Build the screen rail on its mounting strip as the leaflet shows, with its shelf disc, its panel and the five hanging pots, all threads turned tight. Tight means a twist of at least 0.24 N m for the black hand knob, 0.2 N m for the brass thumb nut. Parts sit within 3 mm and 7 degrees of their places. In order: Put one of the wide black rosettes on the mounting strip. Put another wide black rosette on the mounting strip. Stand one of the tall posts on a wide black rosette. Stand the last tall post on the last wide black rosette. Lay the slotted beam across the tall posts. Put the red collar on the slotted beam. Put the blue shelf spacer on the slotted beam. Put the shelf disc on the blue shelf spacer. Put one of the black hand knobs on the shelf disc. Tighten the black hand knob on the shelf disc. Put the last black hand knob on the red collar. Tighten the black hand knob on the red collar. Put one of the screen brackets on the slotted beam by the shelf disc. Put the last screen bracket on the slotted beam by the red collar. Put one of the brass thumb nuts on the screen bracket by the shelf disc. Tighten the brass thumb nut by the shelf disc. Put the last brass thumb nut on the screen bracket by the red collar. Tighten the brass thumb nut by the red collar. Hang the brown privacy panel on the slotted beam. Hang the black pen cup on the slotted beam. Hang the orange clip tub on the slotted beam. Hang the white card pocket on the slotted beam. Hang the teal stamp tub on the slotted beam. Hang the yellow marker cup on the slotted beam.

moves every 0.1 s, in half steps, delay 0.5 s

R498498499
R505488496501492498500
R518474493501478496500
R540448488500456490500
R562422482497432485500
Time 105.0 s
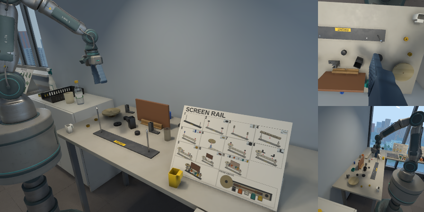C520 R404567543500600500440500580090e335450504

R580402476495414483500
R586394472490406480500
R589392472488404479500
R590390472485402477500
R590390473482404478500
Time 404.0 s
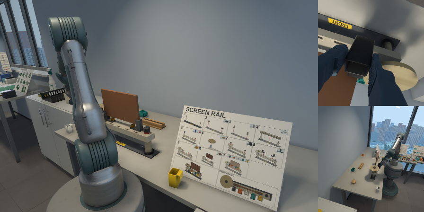C520 R396607524526591531422501562043e420499432

hold
hold
hold
hold
R502496499
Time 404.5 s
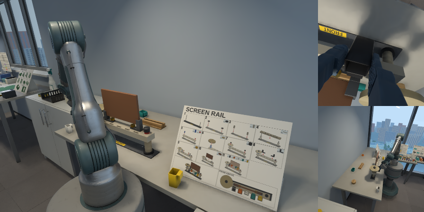C520 R396618523526591531423500563043e417501437

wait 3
R502498499
R504500502
R508502506
R509504511502500499500
R506506508
R504508502
R502510499
R502510499
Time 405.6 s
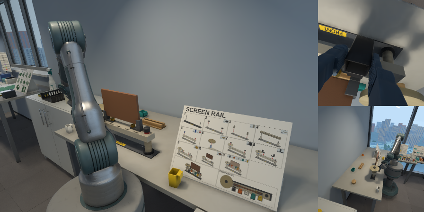C520 R396618524526591531422500563043e417501437

R500508500
R500508500
hold
R500502500501500502500
hold
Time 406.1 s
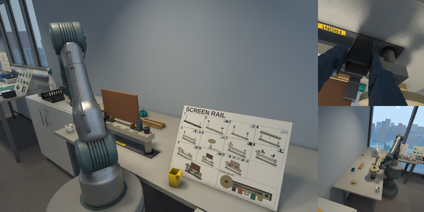C520 R398620526526591532423500563043e417502439

hold
R500500500
R500504500
R499510498
R499512498500500500510
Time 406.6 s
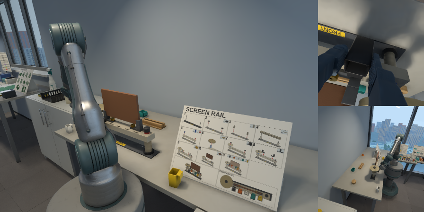C520 R398622526526591532423500564043e416503440

R497508497500500500509
R496496498
R493476495
R493454495
R498428491500498500500
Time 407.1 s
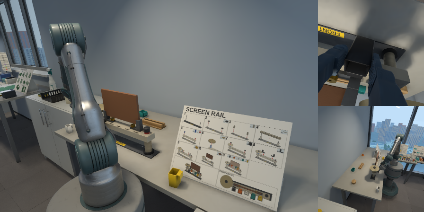C520 R398623526526591532423500564043e416503441

R504404492
R512382493500496500500
R522370495497496500503
R530364496497494500500
R535364496497494500500
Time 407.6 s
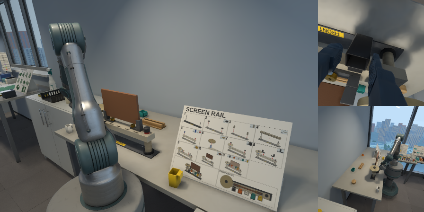C520 R397620525526591532423500564052e416502439

R542368496497492500500
R549378496496490498500
R575404495494486499500
R599434493494480499500
R624466490493476500500
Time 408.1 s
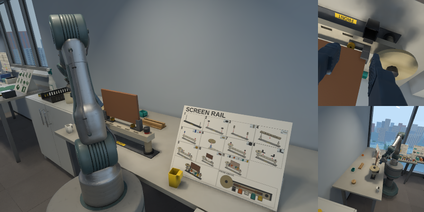C520 R401591524525591532420500561055e425497425

R633488490492474498500
R639502490492472497500
R636510490493472499500
R635524489493472498500
R631540489493472498500
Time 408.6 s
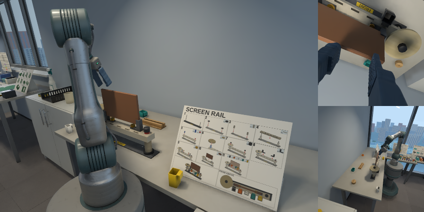C520 R420563523520593531413503549055e434495411

R628554491494474500500
R625560490496474499500
R624564490496474499500
R623566488496474498500
R626566490496476498500
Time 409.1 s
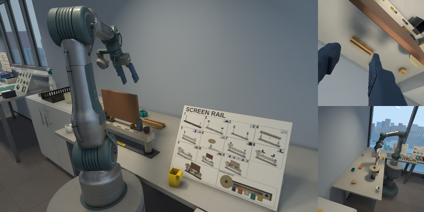C520 R456566521512595529403505525055e435495409

R624566490496476498500
R624564489496474500500
R625564491496474500500
R626566491498474500500
R623566490498474500500
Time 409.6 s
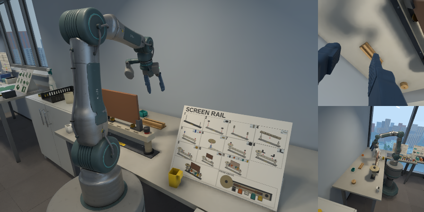C520 R485580519505596527400505503055e441496418

R623566490498474500500
R622566491498474499500
R623566491500474500500
R623564490500474500500
R623564491500474500500
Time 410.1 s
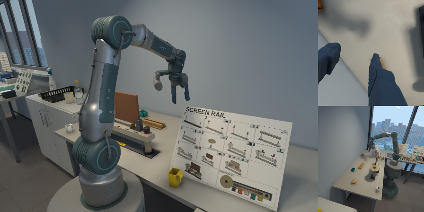C520 R517596517498597525402503480055e459501433

R621564494500474500500
R609564493502476501500
R593562493502480501500
R561550495500488500500
R531534498500494500500
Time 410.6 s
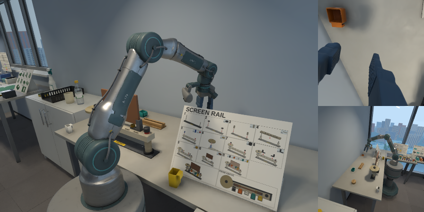C520 R549613515491597522410501457055e484516445

R507514500501498498500
hold
hold
hold
hold
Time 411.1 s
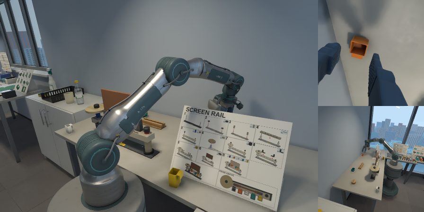C520 R575629513484597520420499440055e507540451

hold
R496498499
hold
hold
R497498500
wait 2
